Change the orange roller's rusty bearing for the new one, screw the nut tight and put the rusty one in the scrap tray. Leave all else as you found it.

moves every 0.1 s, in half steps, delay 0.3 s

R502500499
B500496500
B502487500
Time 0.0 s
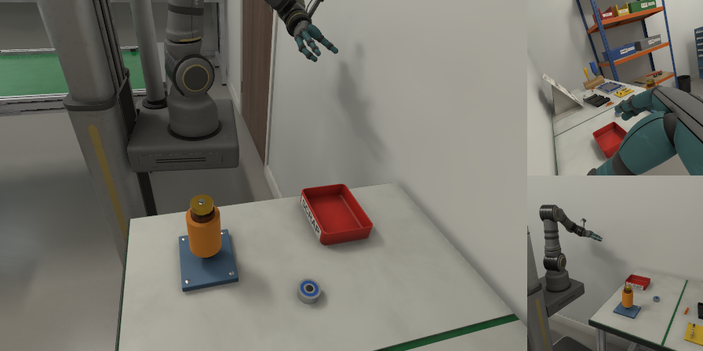C537 R538556449570542442441488420081t513490603i518589604m503590605e462508458

B503480500
B502482500
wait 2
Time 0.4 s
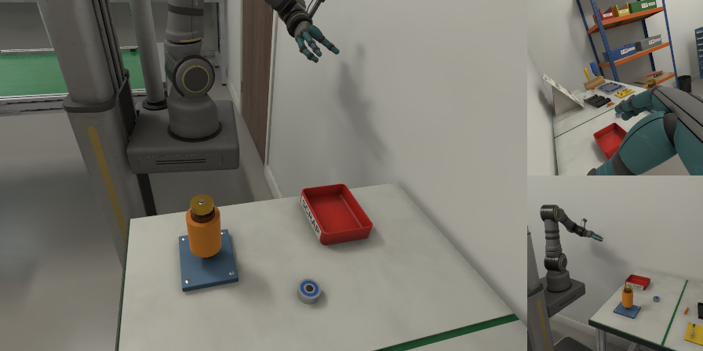C537 R539556446570542442441488420081t513490603i518589604m503590605e462508456

hold
hold
hold
R501500497
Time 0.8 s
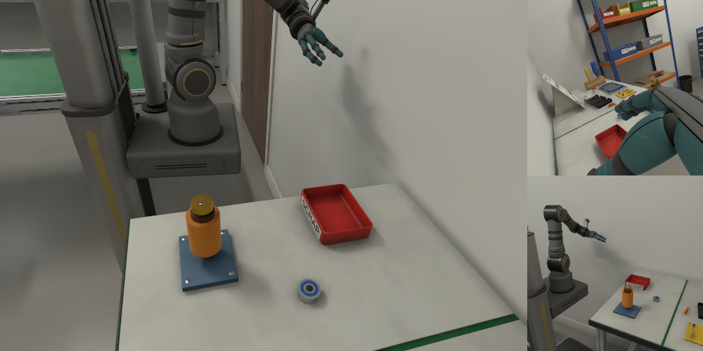C537 R540556442570542442441488420081t513490603i518589604m503590605e464508452

R504498489500502500500
R507498474500504500500
R510496453498508501500
R511494428497512499500
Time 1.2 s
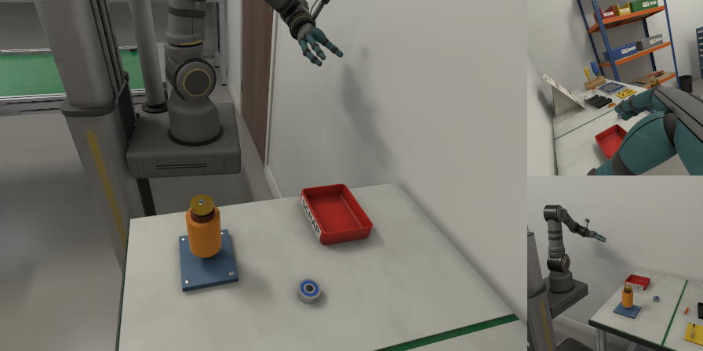C537 R540556442570542442441488420081t513490603i518589604m503590605e464508452

R510490403496516500500
R506488377494520501500
R496486352493522504500
R480484329491526504500
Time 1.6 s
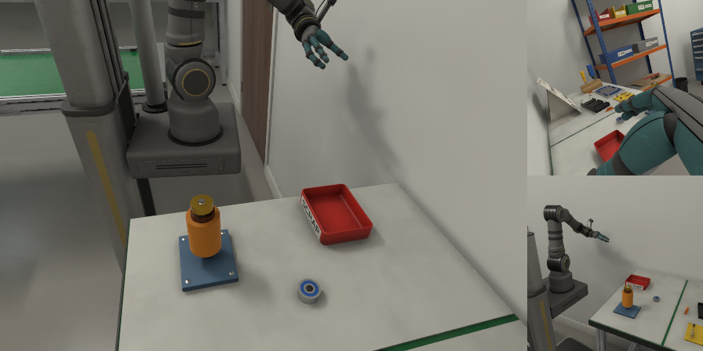C537 R542555433567541438437487423081t513490603i518589604m503590605e464508451

R460484310492530506500
R432482295492534511500
R400482284491536513500e479500493
R363482282491538518500
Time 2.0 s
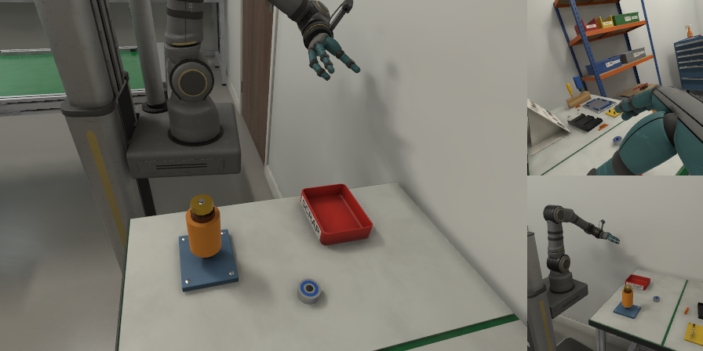C537 R540553408557540428428483433081t513490603i518589604m503590605e462508448

R324484288493540521500
R284486303496544524500
R248490328500546527500e470500508
R223498360506544526500e472500516
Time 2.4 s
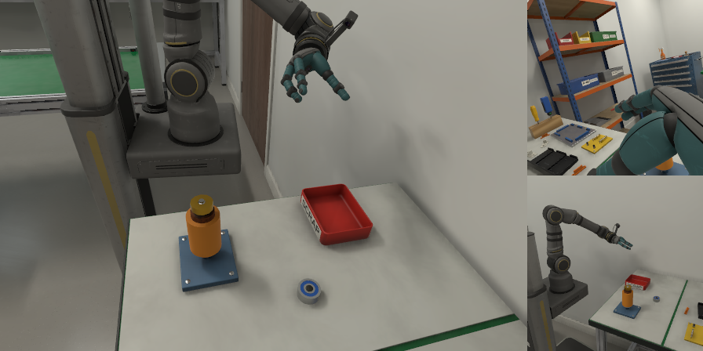C537 R522550371537540416417474451081t513490603i518589604m503590605e459508446

R230514397513532513500e475502526
R287534431519512484500e477502531
R372546458520490454500e482504536
R447542475517474436500e488504535
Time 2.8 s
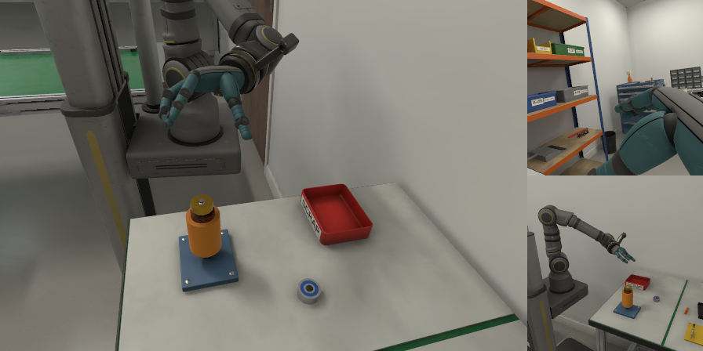C537 R480549342509544411412461472081t513490603i518589604m503590605e454508447

R493526486514462433500e494504534
R514508493513456440500e500502531
R524492499511452450500e506502526
R528482506507450461500e510502520
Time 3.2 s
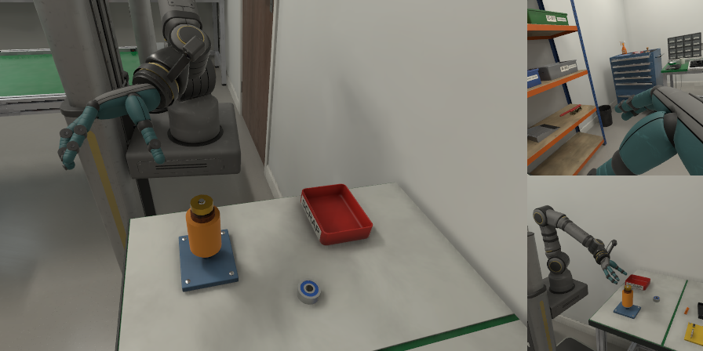C537 R458556334526550417408487464081t513490603i518589604m503590605e451508452

R527474514504448471500
R523474520503444487500
R518480522504440507500e514498497
R511490526503436530500e515496486
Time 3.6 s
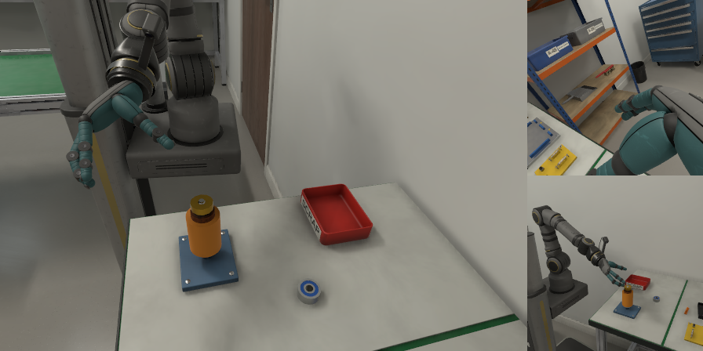C537 R463555334560542432421515440081t513490603i518589604m503590605e452509457

R500504527502432548500e515496477
R490516529502432559500e513496471
R479526530503436561500
R475528530505444555500
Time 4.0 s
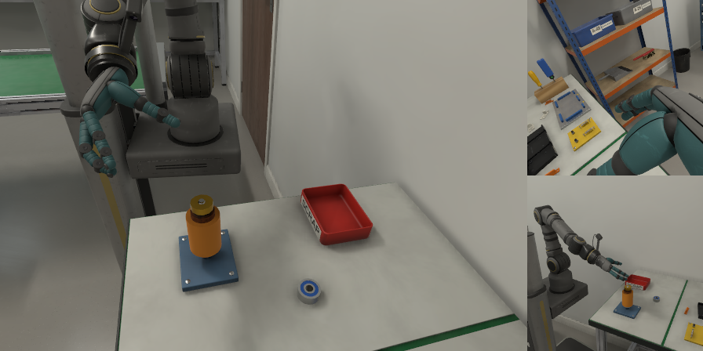C537 R466552339577548457446512417081t513490603i518589604m503590605e454508457

R473524527505452547500
R478520522504464536500
R483514515503476523500
R491508509502486513500
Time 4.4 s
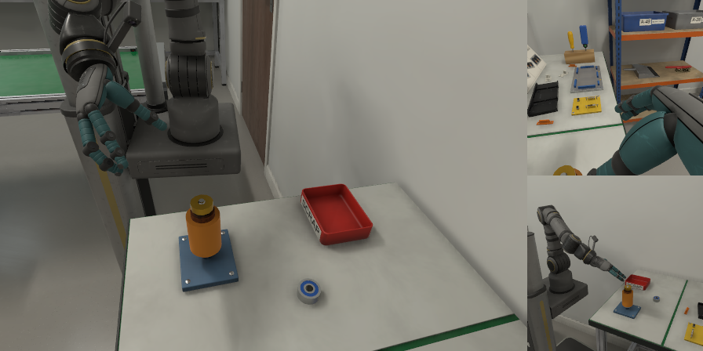C537 R462557345567573485477500403081t513490603i518589604m503590605e455508452

R497502504
hold
hold
hold
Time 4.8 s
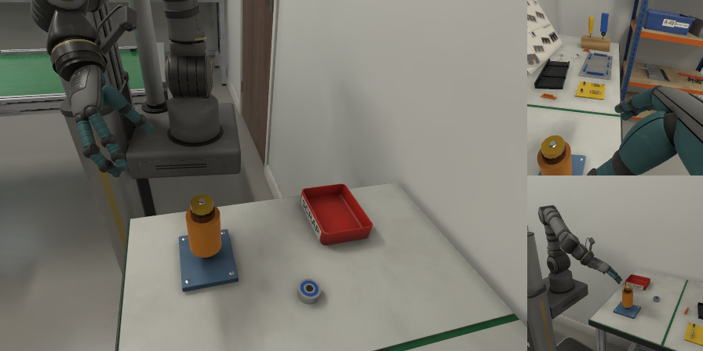C537 R459560348558582495491500400081t513490603i518589604m503590605e455508450

hold
hold
R504500500
hold
R504498500
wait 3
R511502499500510504500t500503501i500497501m500497500
R519504497502520508500t500509501i500491501m500491500
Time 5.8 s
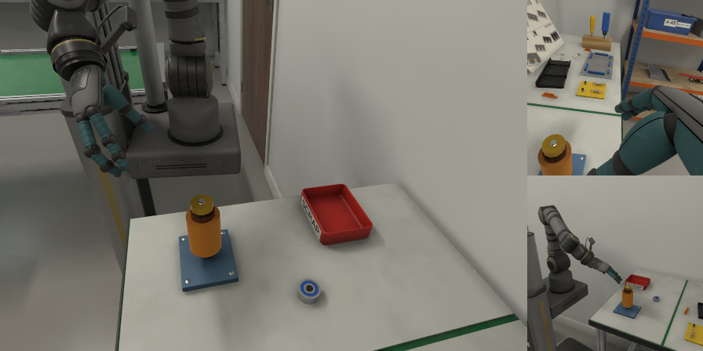C537 R459560348557582495492500400081t513490603i518589604m503590605e455508450

R530508498504540513500t500512501i500489501m500488500
R538512497506556517500t500512500i500488500m500488500e527504545
R545510496506568521500t500511500i500489500m500488500
R546510493510574524500t500506500i500496500m500497500
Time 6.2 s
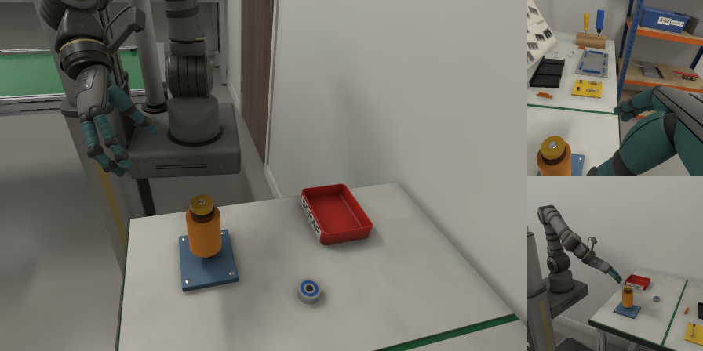C537 R460560348555583492485500401077t513495605i518583606m503584605e455508451

R545512491512580523500t500502500m500499500
R542514490516584523500t500504500i500497500m500496500
R540518491518584522500t501519498i500488499m500493499
R540516491519586520500t500501500i500499500m500499500
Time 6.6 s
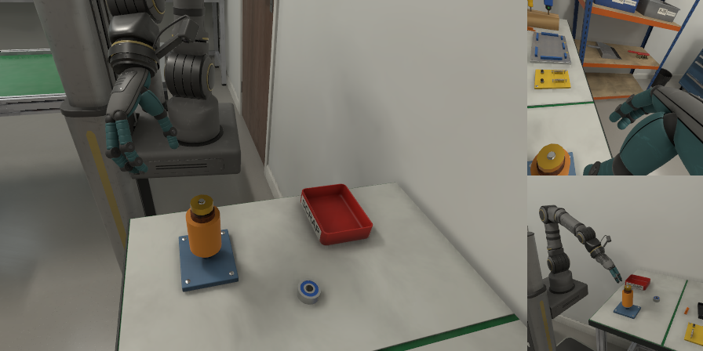C537 R467563347538590479448502414054t513506605i518572606m503573605e461508458

R538514490520586517500t500505500i500497500m500498500
R537512489520586513500t499493500i500503500
R533516486522586509500i500501500
R532526489525586505500e476570320
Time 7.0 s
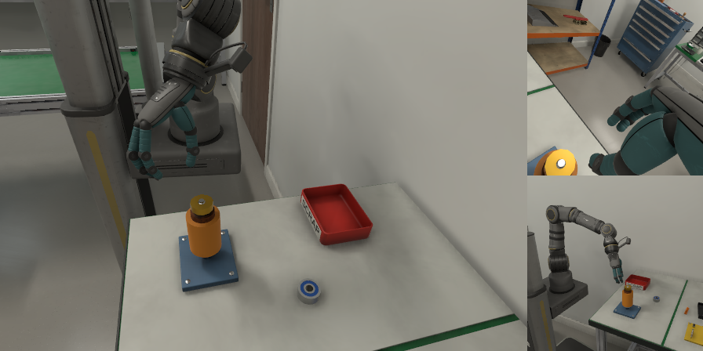C537 R473567346516596477414502449041t513515604i518567605m503570605e466508449

R531538491529584504500t500498500e512580344
R528544493528580502500e541578379
R522546496524568499500e550566415
R515544499519552497500e543550447
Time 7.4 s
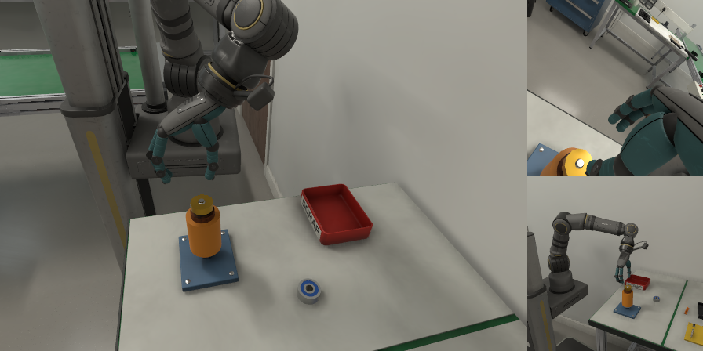C537 R477569344502599486400502497046t512510604i518569605m503569605e456514420

R509540500511532499500e531530472
R504538500506516499500e522512489
R503526501e513502498
hold
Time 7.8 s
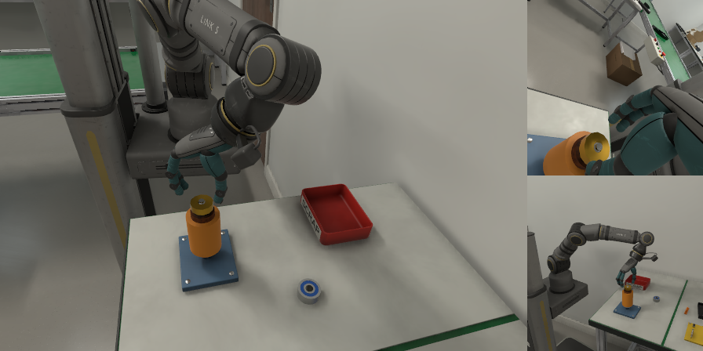C537 R480577343500600499406500535047t512509604i518569605m503569605e463526403

hold
hold
R501500497t500503500i500498500m500498500
R503500496t500506500i500495500m500495500
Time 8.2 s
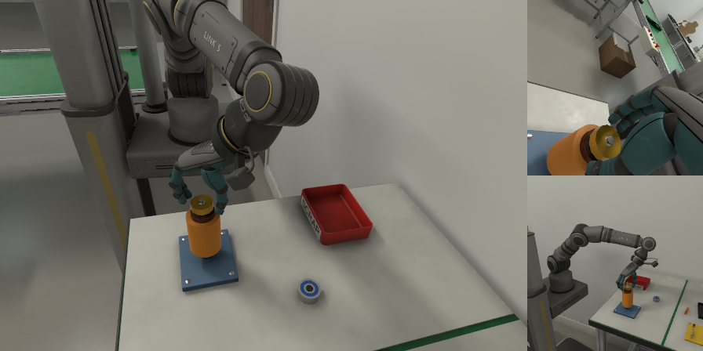C537 R481581343500600501408500539047t512509604i518569605m503569605e466527402

R503500496
Rt500505500i500495500m500495500
Rt500504500i500495500m500495500
Rt500504500i500495500m500495500
Ri500494500m500495500
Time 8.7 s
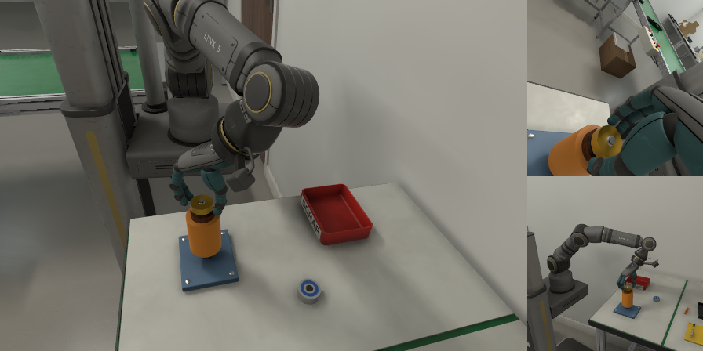C537 R481581343500600501408500539039t512514604i518565606m503565605e466528401

Rt500504500i500494500m500499500
Rt500499500i500499500
Rt501511498i500492498m500496499
Rt502523493i499485495m500491497
Rt502524493i499484495
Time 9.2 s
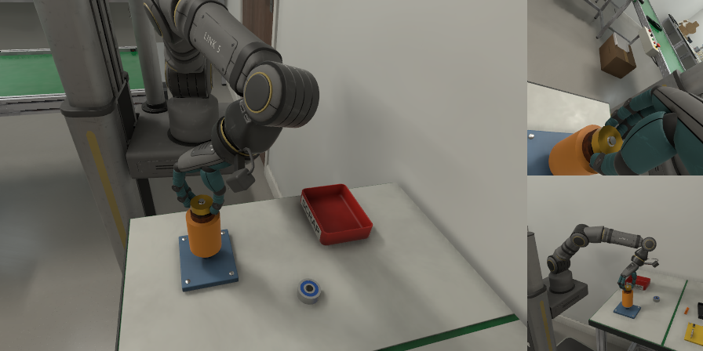C537 R481581343500600501408500539028t513519604i518559606m503560605e466528401

Ri499484495m500491497
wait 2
R503498501500496500500
R504498503500480500500e505482520
R502498504500462500500
R503498505500448500500
R503498505500442500500t500525491i499482494m501491497
R502498504500440500500t498528489i499480493m501491497
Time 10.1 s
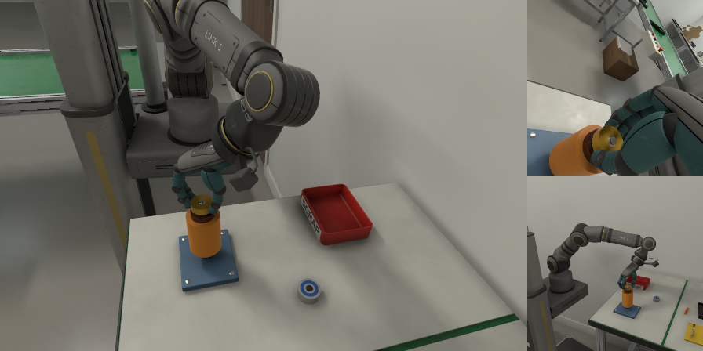C537 R481581343500600501406500534026t514520604i518558605m503559605e466527402

R501498502500436500500t496530488i500478492m501491497
R501498502500432500500t494530488
R501498502500426500500t492529488
R502498499500428500500t491529488
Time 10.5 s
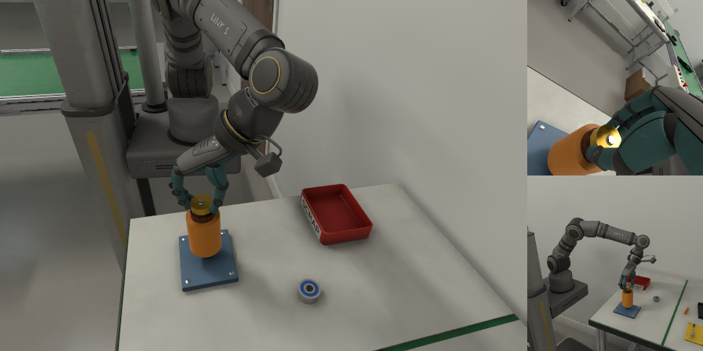C537 R481581343500600501400500501024t520521604i516558605m503556605e465521409

R504498498500432500500e482474554
R502498499500454500500
Rt497530488m501489496
hold
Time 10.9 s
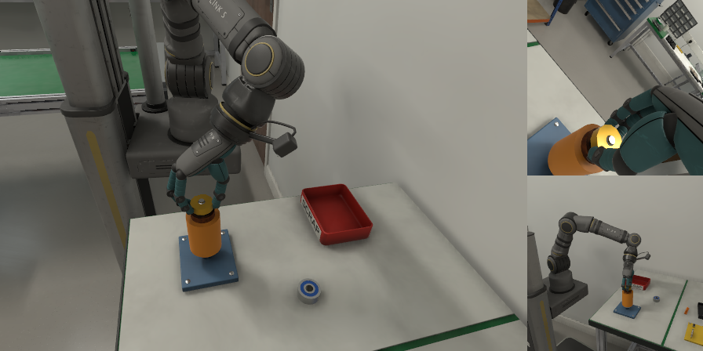C537 R481581343500600501408500461025t516520604i519558605m503558605e463515418

hold
hold
R499500503499476498500t501526491i498483494m500489496
R499500503499446498500t501523493i498485496m500490497
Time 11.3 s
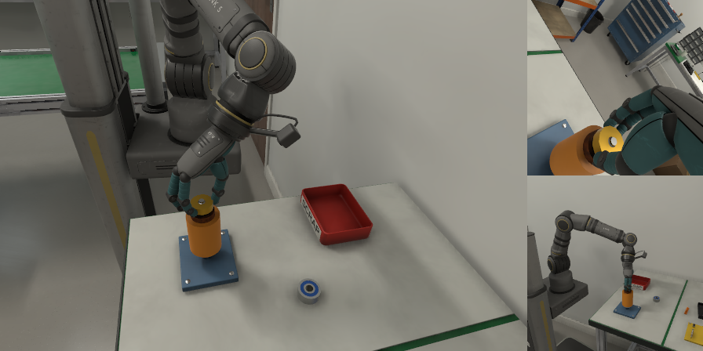C537 R481581342499600501415500447025t510520604i519557605m504559605e461513422

R500500504499408498500t502521494i498487496m500491497
R500500504500382500500t502520494i498488496
R498500505500380500500t502519495i499489497m500492498
R498500505500392500500t502518495
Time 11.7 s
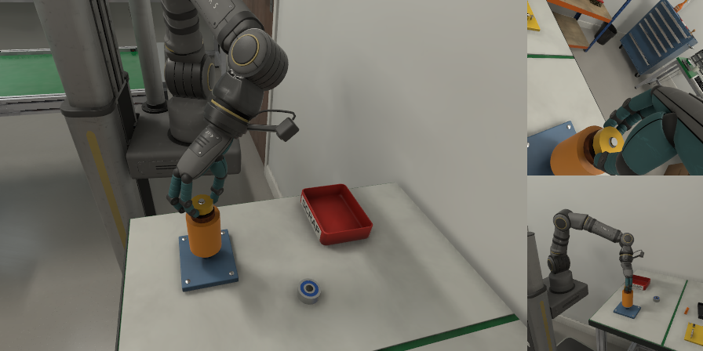C537 R481581342500600500427500432026t510520604i519556605m504559605e461512425

R497500504499404498500t501516496m500492498
R498500501499410498500
R497500499499412498500t500515496
R497500499499412498500i499488497
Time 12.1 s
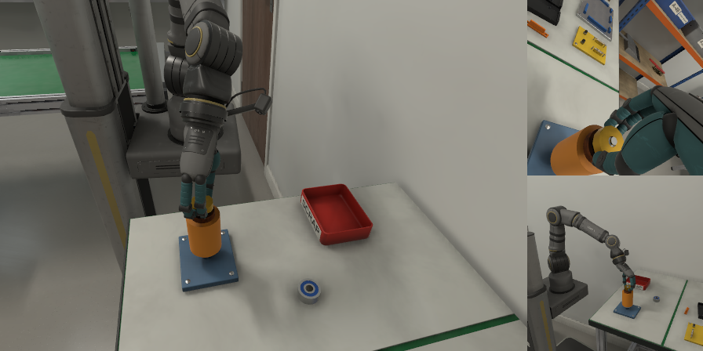C537 R482581343500600501485501401026t511520604i519558606m504560605e461508439

R497500499499404498500
R497500499499384498500i499489497m500493498
R499500498499366498500t500515496e450520417
R499500498501354497500
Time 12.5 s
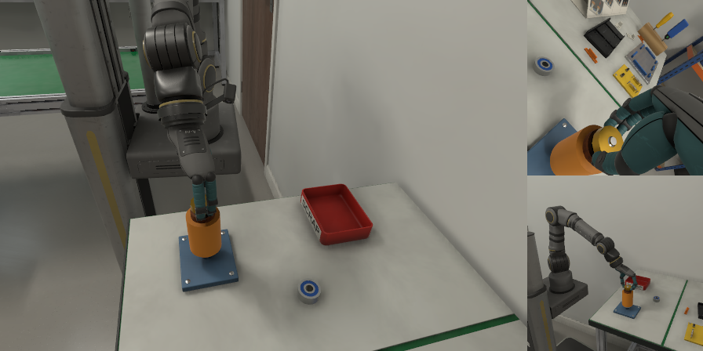C537 R481581343499600501537501407026t512520604i519558606m504559605e460508440

R498500496500350496500
R498500496501348497500
R498500496501350497500
R498500496502350499500
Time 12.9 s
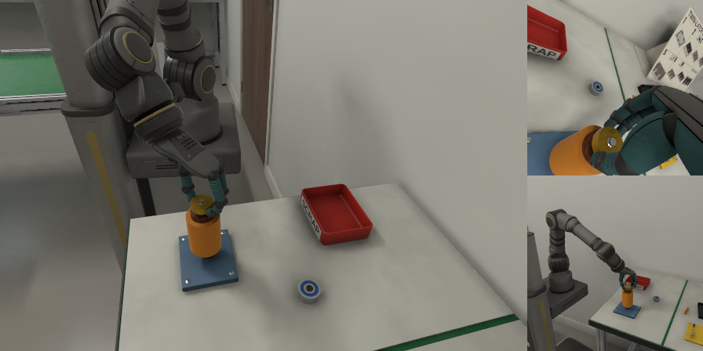C537 R481581344498600500591501459026t513519604i519557605m504558605e454511429

R498500496502360499500
R500500496502384499500
R501500497503416501500
R503502496503452501500
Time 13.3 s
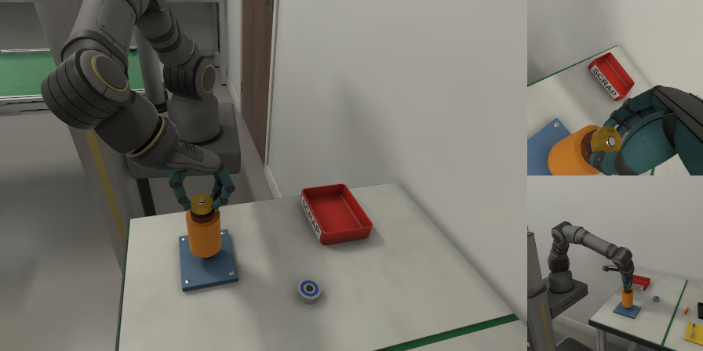C537 R481581344500600499590501544026t514519604i519557605m504558605e447522409

hold
hold
R504500498
hold
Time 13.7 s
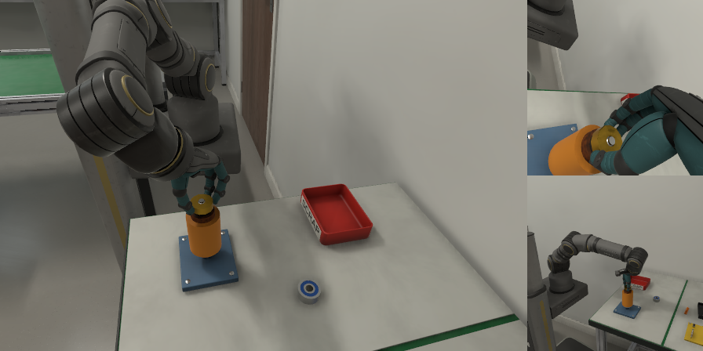C537 R481581343501600500560500580026t514519604i519558606m504558605e451532397

Rt498514497i499490498m500495499
R504500498500504500500t499506499i499496499m500498499
R504500498500512500500t500499500i500501500m500501500
R502502499500530500500t500499500m500501500
R502500499501550502500t500498500i500502500m500502500
R503500501500584500500t500498500i500502500m500502500
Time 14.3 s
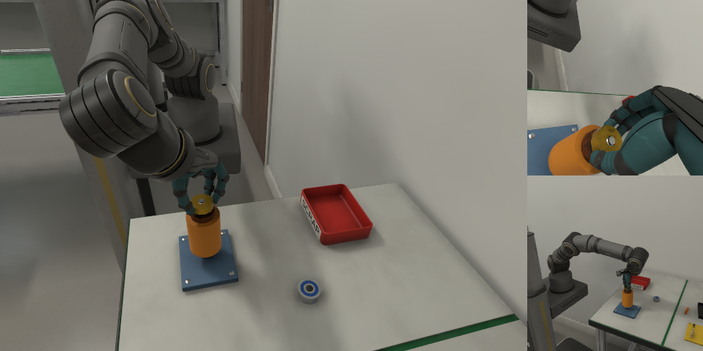C537 R481581343501600500559500581027t514519604i519558606m504559605e451533397

R503498501500616500500t500496500i500504500m500505500e472430583
R503498501500638500500t499495500i499507499m500506500
R501498502500648500500i499505500m500504500
R503498501500652500500t499498500
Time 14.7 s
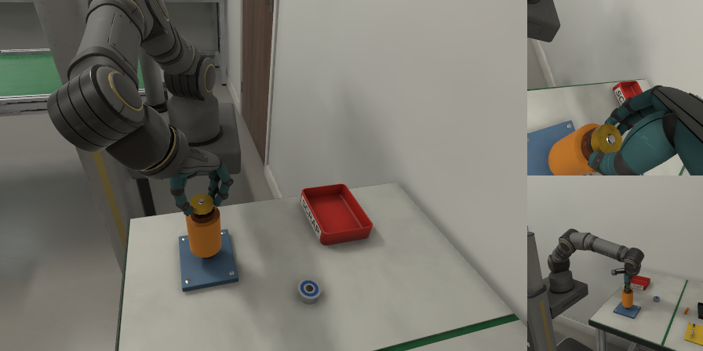C537 R481581343500600500578500563032t514517604i519561606m504561605e449528401

R501500502500654500500
R501500502499648498500t499500500
R500498500499642498500
R500498500497628499500
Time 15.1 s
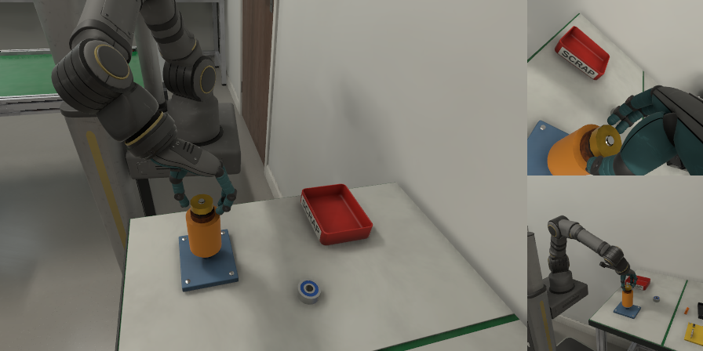C537 R481581343499600500599501485042t514512604i518567606m504566605e449515419

R502498499497612499500
R504496500497598499500
R506496499498592501500
R505496497498592501500
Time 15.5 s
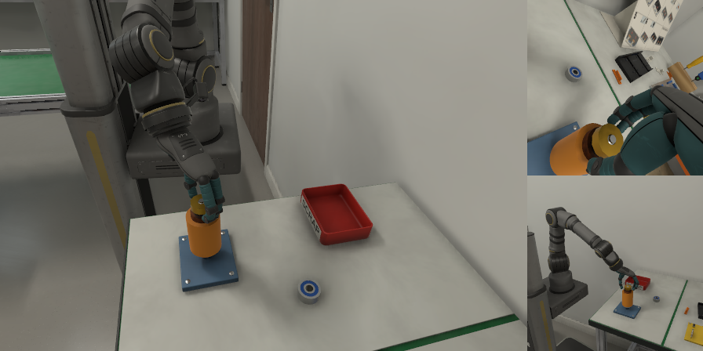C537 R481581343499600501555501416042t513512604i518567606m504566605e458509437

R505498497498594501500
R503496496498596501500
R500496496499612503500
R500496496497630504500e492522403
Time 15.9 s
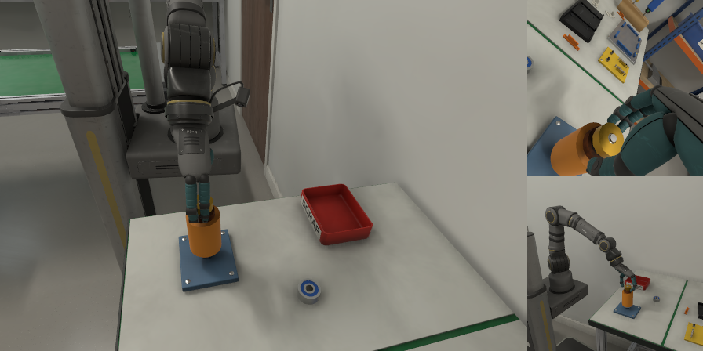C537 R481581344500600501502501400042t513512604i518567606m504566605e461508441

R500498496497644504500
R500498496497650504500
R500498500499652503500
R501500502502650504500e532576379
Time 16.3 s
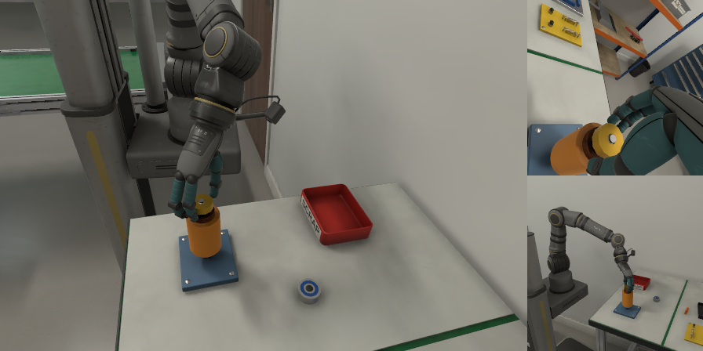C537 R481581343501600502443502418042t513512604i518567606m504566605e461510432

R502502504502630504500
R502502504504600503500
R502502504503562501500
hold
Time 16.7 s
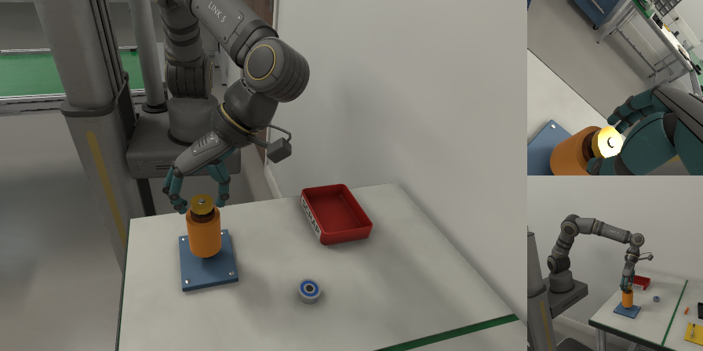C537 R481581342501600499400501492042t513512604i518567606m504566605e464519412

hold
hold
hold
Rt500505500i500494500m500495500
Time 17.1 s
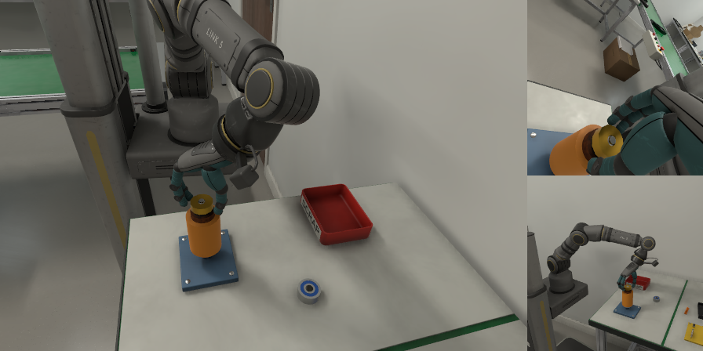C537 R481581343500600500407500537042t513512604i518567606m504566605e467526403

hold
Rt500505500i500494500m500495500
Rt500504500i500493500m500494500
Rt500504500i500493500m500494500
Rt500504500i500498499m500497500
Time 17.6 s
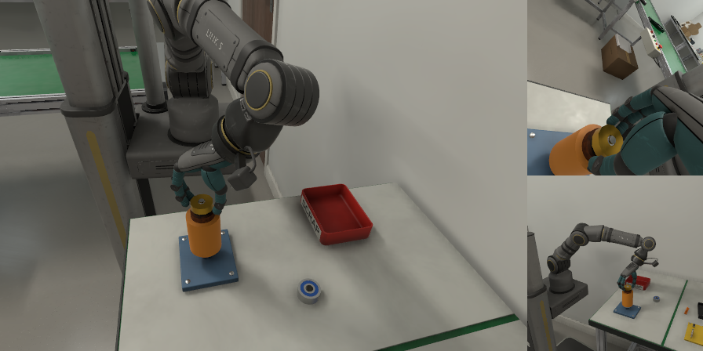C537 R481581343500600500407500538035t513515604i518563606m504563606e467527402

Rt500504499i499494498m500498499
Rt501511497i499491497m500497498
Rt501516496i499487497m500494498
Rm500494498
R503498501500490500500i500487497
R503498501500466500500
R504498503500432500500
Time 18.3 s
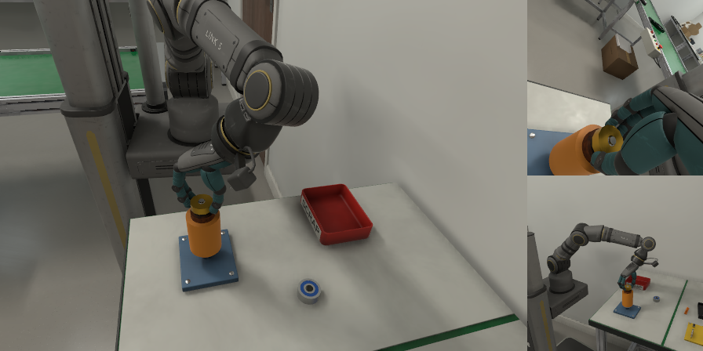C537 R481581343500600500407500538027t513519604i518559605m503559605e467527402

R503498501500398500500e474444569
R503498501500372500500
R503498501498360501500
R504498503498354501500
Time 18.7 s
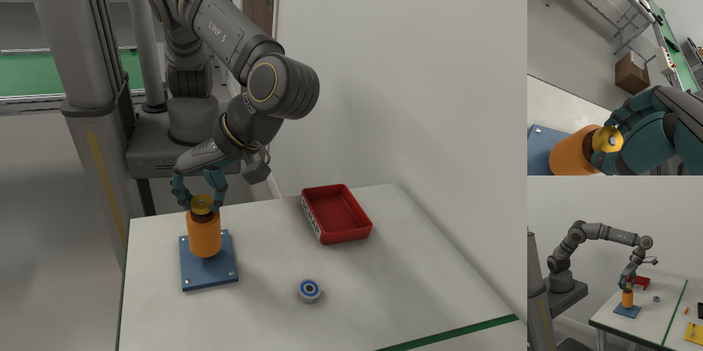C537 R481581343500600500401500515027t513519604i519558606m503559605e466524405

R502498504500354500500
R502498504500360500500
R502498504500376500500
R502498504499388498500
